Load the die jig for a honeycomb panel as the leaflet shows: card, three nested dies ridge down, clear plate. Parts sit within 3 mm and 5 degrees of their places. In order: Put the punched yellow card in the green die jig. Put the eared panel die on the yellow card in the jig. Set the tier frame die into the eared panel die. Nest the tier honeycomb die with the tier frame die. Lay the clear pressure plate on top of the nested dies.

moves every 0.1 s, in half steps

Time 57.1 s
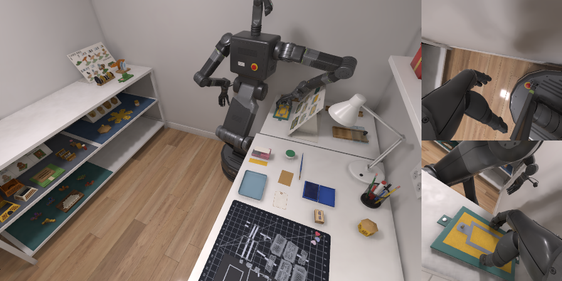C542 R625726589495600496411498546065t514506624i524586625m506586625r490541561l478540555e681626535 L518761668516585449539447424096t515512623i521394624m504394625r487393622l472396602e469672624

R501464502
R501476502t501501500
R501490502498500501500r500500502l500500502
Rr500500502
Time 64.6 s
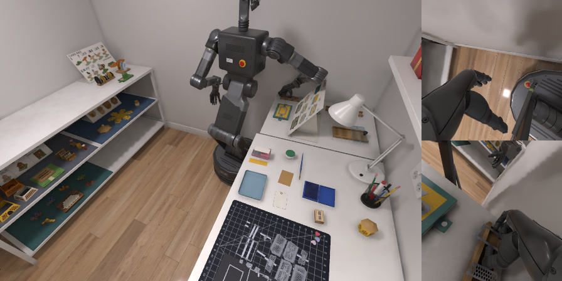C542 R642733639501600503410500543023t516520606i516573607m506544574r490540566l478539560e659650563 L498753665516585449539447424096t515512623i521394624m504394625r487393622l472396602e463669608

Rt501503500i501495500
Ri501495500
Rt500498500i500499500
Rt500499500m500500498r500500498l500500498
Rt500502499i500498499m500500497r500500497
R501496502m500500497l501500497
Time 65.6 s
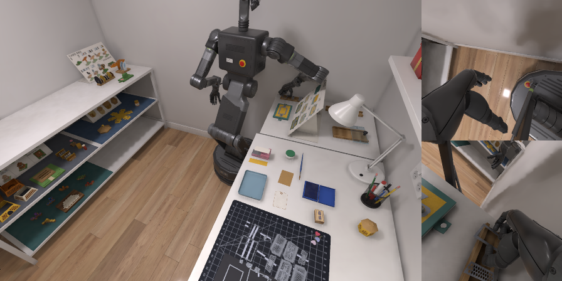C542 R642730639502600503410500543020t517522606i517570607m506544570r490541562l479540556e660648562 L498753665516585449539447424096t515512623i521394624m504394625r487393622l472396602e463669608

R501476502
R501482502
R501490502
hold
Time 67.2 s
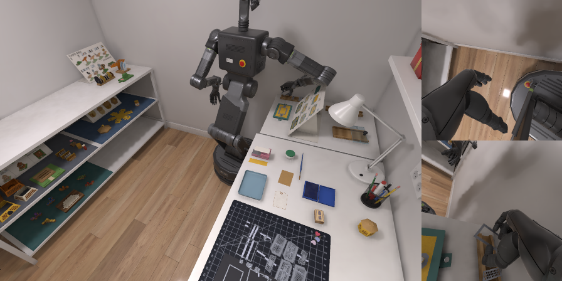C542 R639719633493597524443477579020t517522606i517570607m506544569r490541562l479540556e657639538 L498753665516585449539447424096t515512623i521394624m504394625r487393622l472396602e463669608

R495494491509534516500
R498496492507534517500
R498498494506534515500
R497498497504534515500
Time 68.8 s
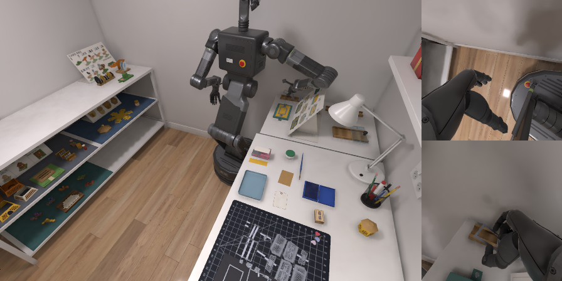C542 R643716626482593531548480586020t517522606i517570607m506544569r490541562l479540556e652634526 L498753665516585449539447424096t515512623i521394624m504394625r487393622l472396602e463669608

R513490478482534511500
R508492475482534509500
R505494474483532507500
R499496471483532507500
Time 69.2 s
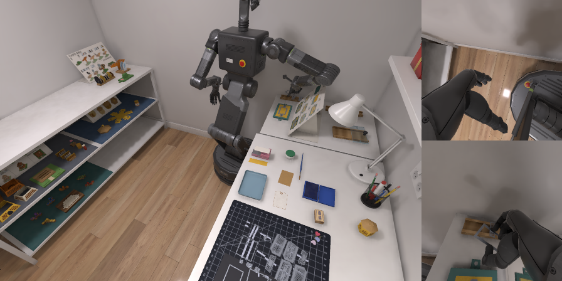C542 R645715620482595524568494573020t517522606i517570607m506544569r490541562l479540556e653630525 L498753665516585449539447424096t515512623i521394624m504394625r487393622l472396602e463669608

R495498472483534507500
R493500473485534504500
R489502474484536502500
R484504473484536502500
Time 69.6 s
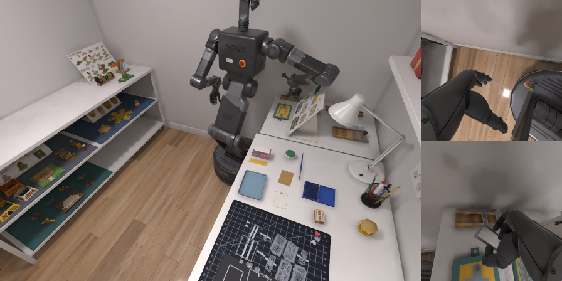C542 R644715614484597518584504553020t517522606i517570607m506544569r490541562l479540556e652632525 L498753665516585449539447424096t515512623i521394624m504394625r487393622l472396602e463669608

R482508472484536500500e496526507
R483508474485534500500e492532510
R481508474485536500500
R478512471485536500500
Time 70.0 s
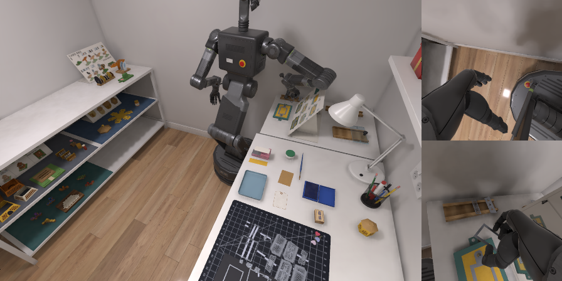C542 R640717607487599511595509529020t517522606i517570607m506544569r490541562l479540556e650639527 L498753665516585449539447424096t515512623i521394624m504394625r487393622l472396602e463669608

R478512473485536498500
R478512473486536495500
R476514473486536495500
R476516473487536497500
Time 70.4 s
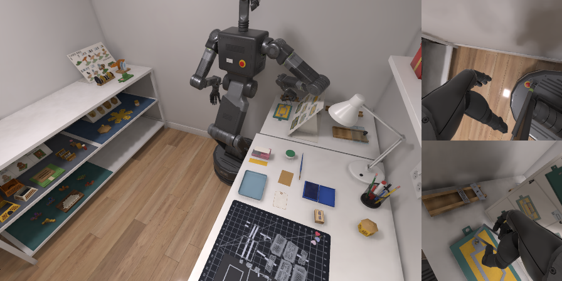C542 R635720600492600505600508502020t517522606i517570607m506544569r490541562l479540556e645649529 L498753665516585449539447424096t515512623i521394624m504394625r487393622l472396602e463669608

R476518473488536495500
R474520472488536495500
R472522472488536495500
R477524475490534494500e466538513
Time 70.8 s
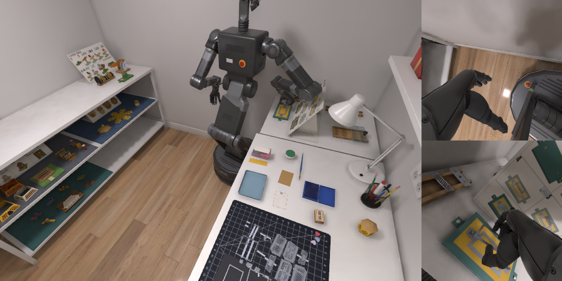C542 R630724594495600498597504475020t517522606i517570607m506544569r490541562l479540556e638659531 L498753665516585449539447424096t515512623i521394624m504394625r487393622l472396602e463669608

R480526479490528494500
R486526485493520496500
R490524492495512497500
R495514497498506499500
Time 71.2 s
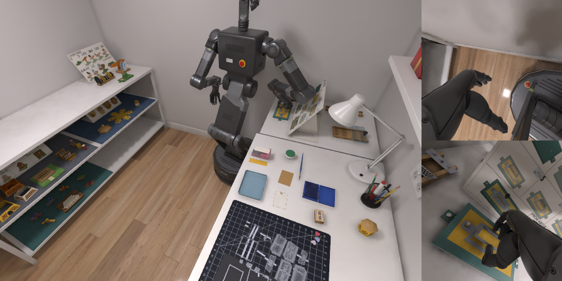C542 R627730590498600494591499459020t517522606i517570607m506544569r490541562l479540556e632665533 L498753665516585449539447424096t515512623i521394624m504394625r487393622l472396602e463669608

hold
R501500502
hold
R501500502
R501502502500502500500
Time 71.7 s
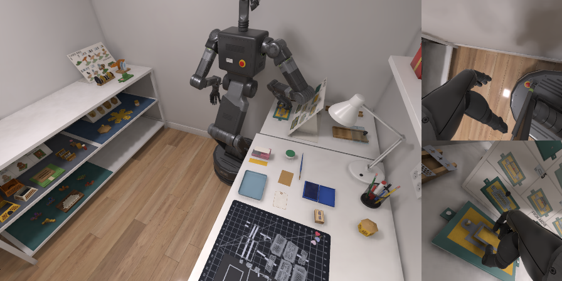C542 R626731589498600494591499459020t517522606i517570607m506544569r490541562l479540556e632665533 L498753665516585449539447424096t515512623i521394624m504394625r487393622l472396602e463669608

R499506502
R499510502
R501510502501500502500
hold
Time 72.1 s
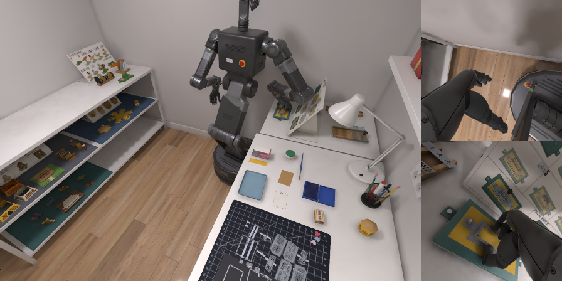C542 R626733590497600494591500458020t517522606i517570607m506544569r490541562l479540556e631666533 L498753665516585449539447424096t515512623i521394624m504394625r487393622l472396602e463669608

R501500502
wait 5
Ri500499500
Ri500499500
Rt500499500i500501500
Rt500498500i500502500
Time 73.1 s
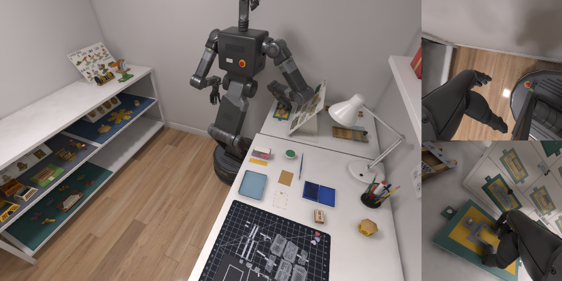C542 R626733590497600494591500458020t517522606i517570607m506544569r490541562l479540556e631666533 L498753665516585449539447424096t515512623i521394624m504394625r487393622l472396602e463669608

Rt500497500i500503500
Rt500497500i500503500
R501500502i499503500
Ri499503500
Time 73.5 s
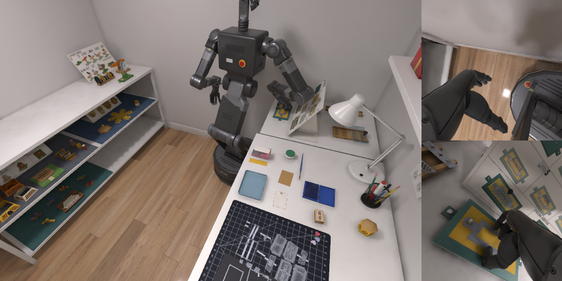C542 R626733590497600494591500458025t517518606i517573606m506544569r490541562l479540556e631666533 L498753665516585449539447424096t515512623i521394624m504394625r487393622l472396602e463669608

R500494500502500499500
R500482500505500497500
R499472498511500495500i500501501m500500502r500500502l500500501
R499468496518500491500i500500501m500500503l500500502
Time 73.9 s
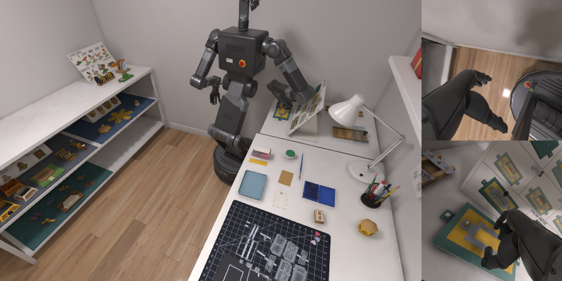C542 R626729589500600500591500458026t517518606i516576607m506544570r490541562l479540556e631664531 L498753665516585449539447424096t515512623i521394624m504394625r487393622l472396602e463669608

R499476496518500491500m500500504r500499503
R498488499r500500502l500500502
Rm500500502r500500502
Rr500500501l500499501
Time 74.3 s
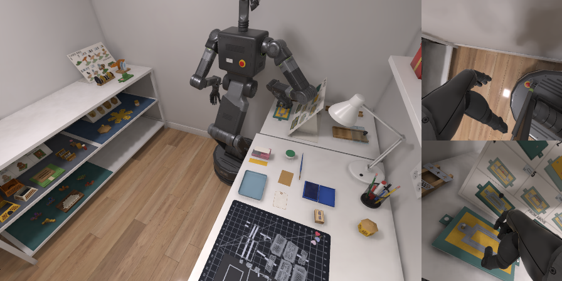C542 R626726589503600507591500458026t517518606i516575607m506543574r490541565l478540559e632661528 L498753665516585449539447424096t515512623i521394624m504394625r487393622l472396602e463669608

Rr500499501
R508492508501500502500t500504500i500496500l501499501
R521478515503496505500t499502500i500498500m500500499r500500499l501500500
R543464528507490511500t500501500m500500501r499500500e545460498
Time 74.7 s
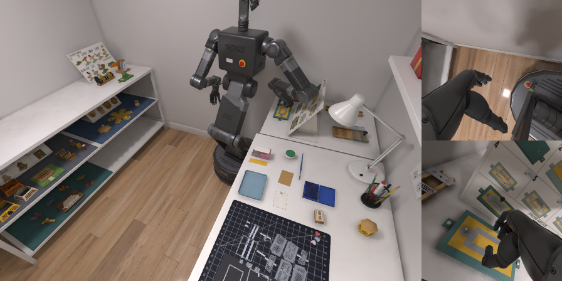C542 R628724591500600508592503460023t516520606i517573608m506543574r490540565l479539559e633660528 L498753665516585449539447424096t515512623i521394624m504394625r487393622l472396602e463669608

R564456539510486514500t500499500i500499500m500500501e562438498
R580446545511484518500t501500500i500498500m500500499r500500499l500500499
R584438544513482519500t500501500i500499500m500500499r500500501l500500501
R583430538513482517500i500498500r500500499l500500499
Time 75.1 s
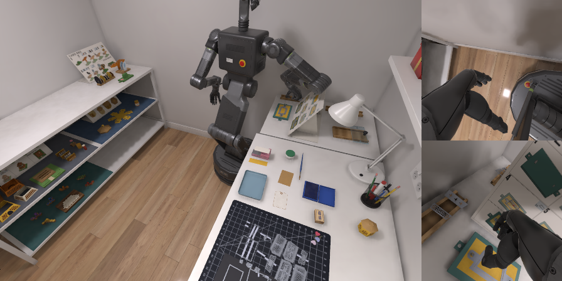C542 R644712600487598516594517472022t517521606i517571607m506543573r490540566l479539559e646645527 L498753665516585449539447424096t515512623i521394624m504394625r487393622l472396602e463669608

R574420530510484514500t500502500i500500501m500500501r500500501l500500501
R568410521509488512500i500501500
R561404512507490511500i500501500
R554400502505492509500
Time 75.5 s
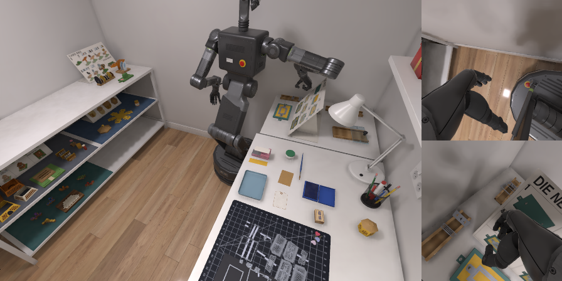C542 R658693603477595520595527482020t517522606i517572608m506543574r490540566l478539560e655621524 L498753665516585449539447424096t515512623i521394624m504394625r487393622l472396602e463669608

R550398493504494507500
R545396484503496503500
R544396478502498501500e466338488
R544402470502498499500
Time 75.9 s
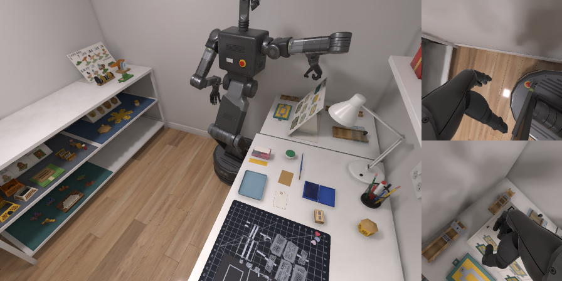C542 R668671599475594522594529485020t517522606i517572608m506543574r490540566l478539560e653588522 L498753665516585449539447424096t515512623i521394624m504394625r487393622l472396602e463669608

R548406462503498497500
R553416451505496495500
R561430440508496490500
R569456432510498485500
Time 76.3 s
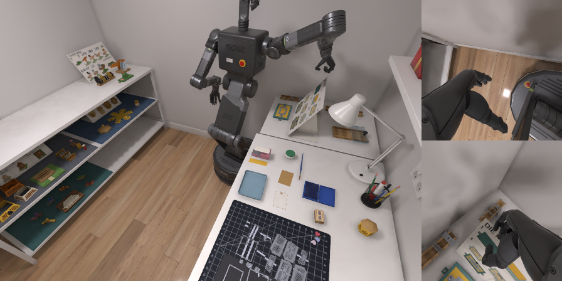C542 R680655588480594526596524488020t517522606i517572608m506543574r490540566l478539560e637565518 L498753665516585449539447424096t515512623i521394624m504394625r487393622l472396602e463669608

R574486430514498482500
R580514429515498479500
R579536433515498479500
R575552439515500479500
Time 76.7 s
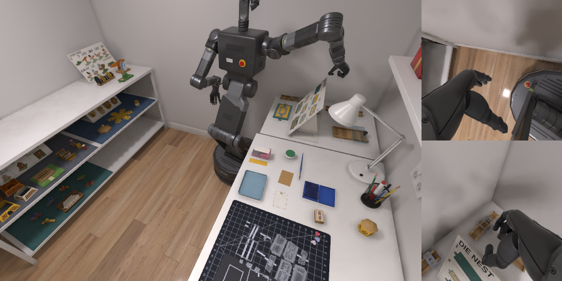C542 R697659573493593536599511492020t517522606i517572608m506543574r490540566l478539560e630566513 L498753665516585449539447424096t515512623i521394624m504394625r487393622l472396602e463669608

R571562448514500482500
R569572455512502482500
R569576463508504485500
R569580473507506486500
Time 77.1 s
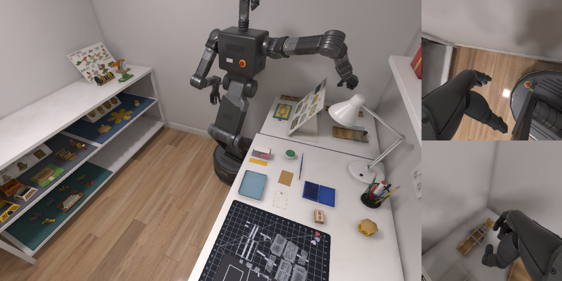C542 R712675563504590544600500491020t517522606i517572608m506543574r490540566l478539560e635583507 L498753665516585449539447424096t515512623i521394624m504394625r487393622l472396602e463669608

R571582481501510489500
R571582493497512495500
R573582501491514498500
R575582515486518502500
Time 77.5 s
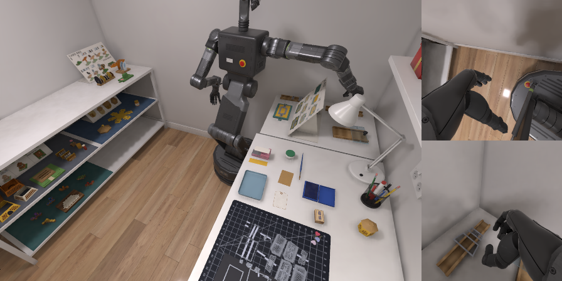C542 R727693560510591541598497483020t517522606i517572608m506543574r490540566l478539560e644601511 L498753665516585449539447424096t515512623i521394624m504394625r487393622l472396602e463669608

R574580528479522506500
R569580540473524509500
R561578548472526512500
R551578551470524512500
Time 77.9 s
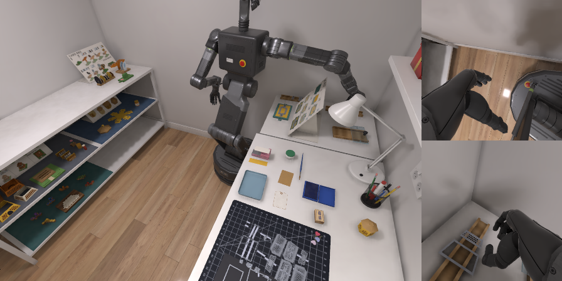C542 R741710567508597523594500467020t517522606i517572608m506543574r490540566l478539560e659613529 L498753665516585449539447424096t515512623i521394624m504394625r487393622l472396602e463669608

R542578549470522512500
R530574542478518510500
R514560529487512506500
R504540514492506502500
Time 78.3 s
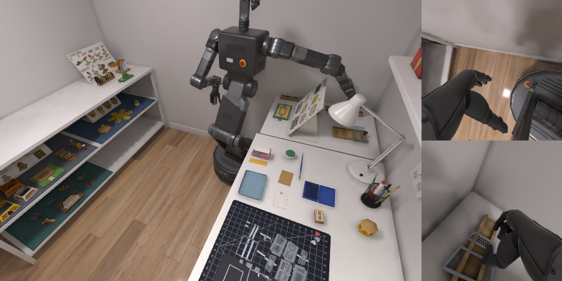C542 R746724573503600509591501458020t517522606i517572608m506543574r490540566l478539560e666627550 L498753665516585449539447424096t515512623i521394624m504394625r487393622l472396602e463669608

R500518506
hold
hold
hold
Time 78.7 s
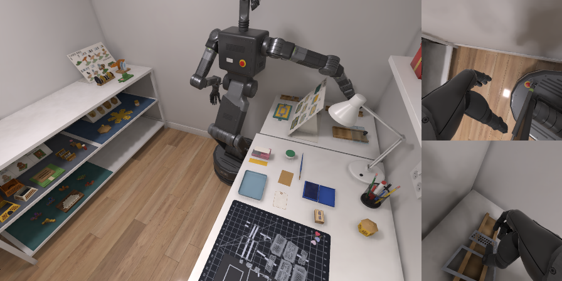C542 R746726573503600508590500457020t517522606i517572608m506543574r490540566l478539560e666629553 L498753665516585449539447424096t515512623i521394624m504394625r487393622l472396602e463669608

hold
R497514505
R498528507498500499500e500518525
R498532507
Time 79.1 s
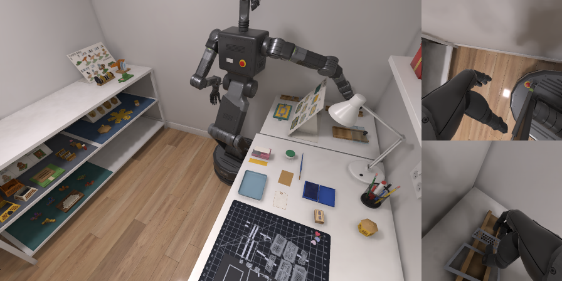C542 R746730573504600508591500457020t517522606i517572608m506543574r490540566l478539560e666631555 L498753665516585449539447424096t515512623i521394624m504394625r487393622l472396602e463669608

R499524504
R498514501
hold
hold
hold
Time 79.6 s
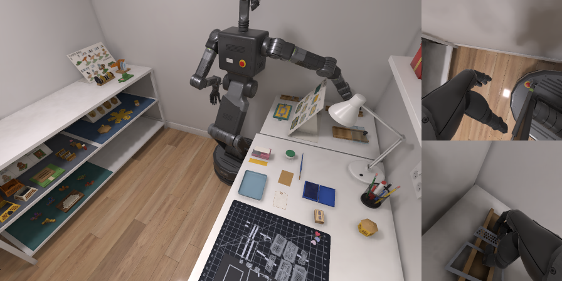C542 R746732573504600508590500457020t517523606i517572608m506543574r490540566l479539560e666634558 L498753665516585449539447424096t515512623i521394624m504394625r487393622l472396602e463669608

R501502502
R500502500
Rt500499501
hold
Rt499499501
hold
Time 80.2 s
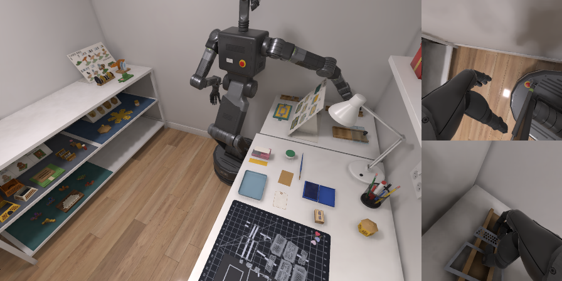C542 R746732573504600508590500457020t517522606i517572608m506543574r490540566l478539560e666634558 L498753665516585449539447424096t515512623i521394624m504394625r487393622l472396602e463669608

Rt499502501i500497500
Rt500505501i501495500
Ri501495500
Ri500495500
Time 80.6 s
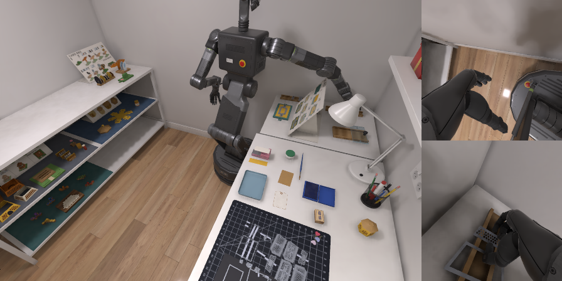C542 R746732573504600508590500457014t517526607i518567608m506543574r490540566l478539560e666634558 L498753665516585449539447424096t515512623i521394624m504394625r487393622l472396602e463669608

Rt500502500i500495500
Rt500502500i500495500
Rt500502500i501495500
Rt500500499i501498499m500500499r500500499l500500499
Ri500499499m500500497r500500498l500500498
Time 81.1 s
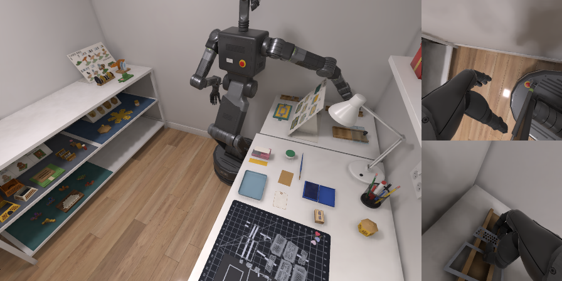C542 R746732573504600508590500457012t518526607i518564608m506543574r490540566l478539559e666634558 L498753665516585449539447424096t515512623i521394624m504394625r487393622l472396602e463669608

Rr500500497l501500497
R499498504m500500497
R499492502
R499486502t500501500i500498500m500500498r500501498l500501499
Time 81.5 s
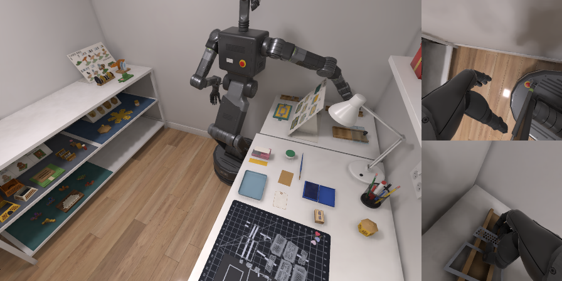C542 R746732573504600507590500457012t517526606i518564608m506544570r490540563l479539557e666634557 L498753665516585449539447424096t515512623i521394624m504394625r487393622l472396602e463669608

R501478502
R499474502
R501472502
R499476504
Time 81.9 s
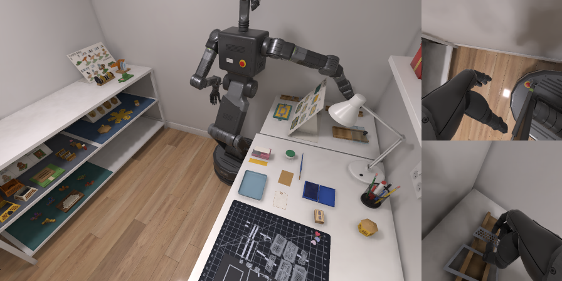C542 R746727573504600507590499457012t518527606i518564608m506544569r490541562l479540556e666630554 L498753665516585449539447424096t515512623i521394624m504394625r487393622l472396602e463669608

hold
R501494502
hold
hold
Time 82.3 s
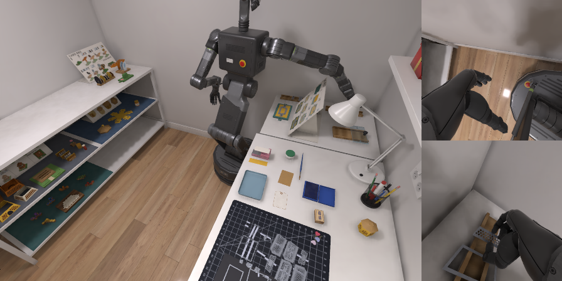C542 R746726573504600507590500457012t518527606i518564608m506544569r490541562l479540556e666629553 L498753665516585449539447424096t515512623i521394624m504394625r487393622l472396602e463669608

R498482499502500499500
R496466493504498499500
R491452475509496495500
R481446460514494492500
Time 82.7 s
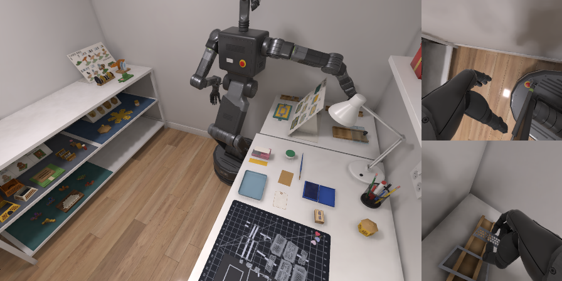C542 R745719570506599512591499459012t518527606i518564608m506544569r490541562l479540556e666624546 L498753665516585449539447424096t515512623i521394624m504394625r487393622l472396602e463669608

R470440444520490490500
R461440440522488490500
R451438443522488490500
R442438455521488492500t500502500i501497499
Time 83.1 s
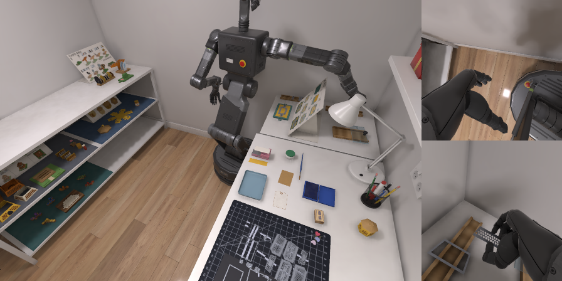C542 R736706558512595528594498466012t518527606i518564608m506543569r490541562l479540556e657612525 L498753665516585449539447424096t515512623i521394624m504394625r487393622l472396602e463669608

R440432471518488497500
R440430483513490501500
R439428498509492504500
R439428510505492505500e447456456
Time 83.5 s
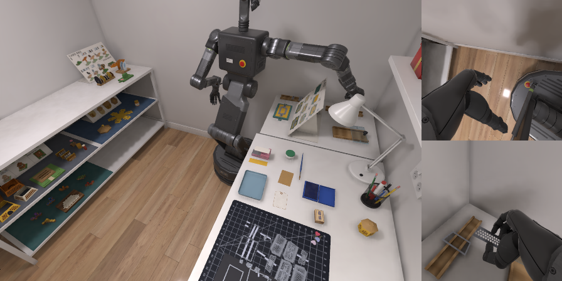C542 R723691555510593537596500473011t518527607i518563608m506543569r490541562l479540556e645600511 L498753665516585449539447424096t515512623i521394624m504394625r487393622l472396602e463669608

R441428520502494508500
R443428526501496510500
R442430530499496511500
R441432535497496513500
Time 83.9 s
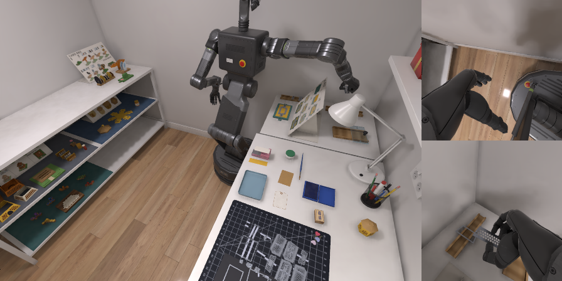C542 R711675560504593537597506475011t518527607i518563608m506543569r490541562l479540556e635590505 L498753665516585449539447424096t515512623i521394624m504394625r487393622l472396602e463669608

R441436541495496514500
R442438545495496514500
R440440547495498514500
R439444550493500514500
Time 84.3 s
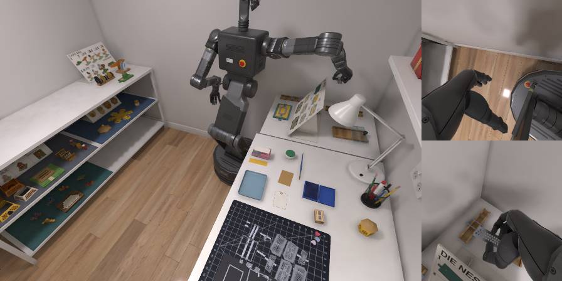C542 R698663569495594534596513476011t518528607i518563608m506543569r490541562l479540556e630582504 L498753665516585449539447424096t515512623i521394624m504394625r487393622l472396602e463669608

R436450556492500517500
R436456563490500517500
R438470569490502515500
R438488570490504515500
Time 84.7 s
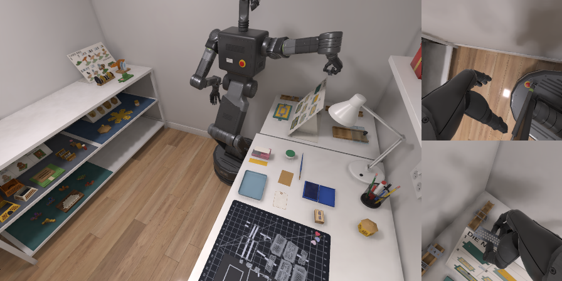C542 R684655581486595527594521474010t518528607i518563608m506543569r490541562l479540556e632582506 L498753665516585449539447424096t515512623i521394624m504394625r487393622l472396602e463669608

R441514572489504513500
R446536568488506509500
R453556562489506507500
R459568555491506505500
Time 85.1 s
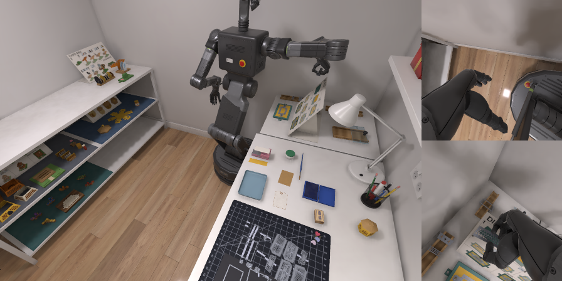C542 R673664594481596521591525468010t518528607i518563608m506543569r490541562l479540556e647593515 L498753665516585449539447424096t515512623i521394624m504394625r487393622l472396602e463669608

R462576545490506501500
R462582537491506498500
R465584530493504498500
R463584524495504495500
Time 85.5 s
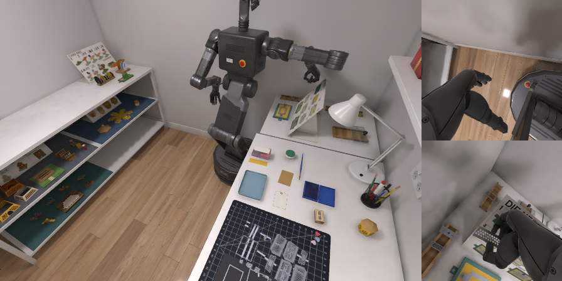C542 R666681601482597516590522463010t518528607i518563608m506543569r490541562l479540556e657610525 L498753665516585449539447424096t515512623i521394624m504394625r487393622l472396602e463669608

R461584517494504493500
R457584510496504493500
R451582503497504490500
R445578496497504490500e498562530
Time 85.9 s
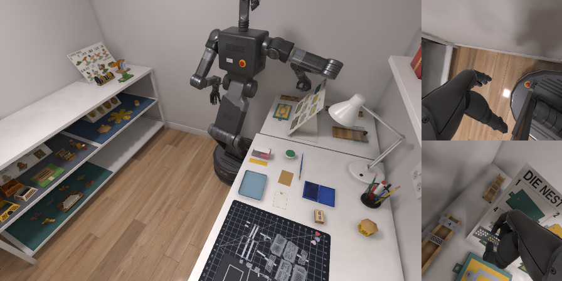C542 R656699602489598514590516460010t518528607i518563608m506543569r490541562l479540556e659626532 L498753665516585449539447424096t515512623i521394624m504394625r487393622l472396602e463669608

R441572489497502488500
R438568484499502488500
R432564477499502488500
R429558474501502487500
